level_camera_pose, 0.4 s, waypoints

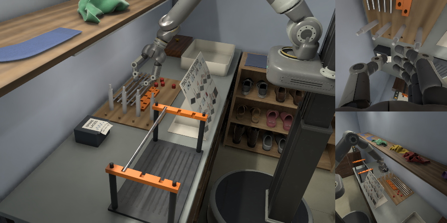R -94 600 1191, -44 86 -25, 88 35 -32, 15, tips 0 -22 175, 30 18 178, 0 17 178, -30 17 178. Base. Camera 820, 3 54 84, 100 -5 0
R477650548456586475588535468015t500500500i500500500m500500500r500500500 B500500500

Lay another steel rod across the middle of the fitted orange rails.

R481660562467592479591525467014i500499501m500501500r500501500
